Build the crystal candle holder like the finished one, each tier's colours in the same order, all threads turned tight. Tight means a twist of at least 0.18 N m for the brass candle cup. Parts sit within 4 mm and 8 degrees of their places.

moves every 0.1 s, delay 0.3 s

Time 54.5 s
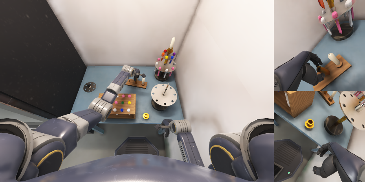C559 R548684279500591458500542591041t515519624i524575626m507574625r490540566l478539560e556619200 L499678388500600500467500406027t515474624i524432625m506432625r490460566l479461559e457617294 E500559

Li500505500m500505500
Li500505500m500505500
Li500505500
Li500506500m500500499
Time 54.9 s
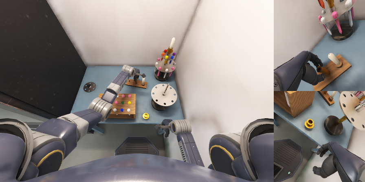C559 R548684279500591458500542591041t515519624i524575626m507574625r490540566l478539560e556619200 L499678388500600500467500406022t515475625i524438626m506439626r490460566l479461559e457617294 E500559

Lt500493499i500502499m500503499
Lt501488497i499504498m500505498r500500497l500500498
L499498499t501488497
L499491499t501490498r500500497l501500497
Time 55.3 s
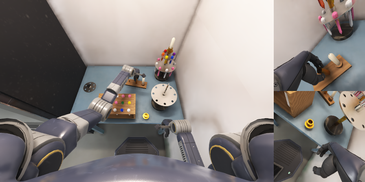C559 R548684279500591458500542591041t515519624i524575626m507574625r490540566l478539560e556619200 L499678389500600500467500406018t515475625i524443626m506441625r490460566l479461559e457617294 E500559

L500482499t500491498i499505498m500505498r500500497
L500475499l501499498
L502471497m500506497r500500497l500500498
L510463490t501489497l500500498
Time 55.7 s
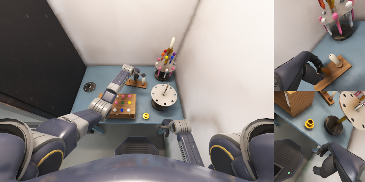C559 R548684279500591458500542591041t515519624i524575626m507574625r490540566l478539560e556619200 L499676388500600500467500406015t515472624i524442625m506442625r490460563l479461556e457618293 E500559

L518457481t501487497i498506498m499507497r500499497l500500498
L526454474m499507497l500499498
L531454469r500499498l500499498
L534455466r500499498
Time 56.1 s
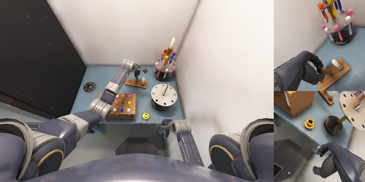C559 R548684279500591458500542591041t515519624i524575626m507574625r490540566l478539560e556619200 L502662386500600500467500406015t515472624i524443625m507442625r490460559l479460554e456618293 E500559

L534457465499501500500t500487496l500499499
L535458465
L535458465r499499499
L536458465
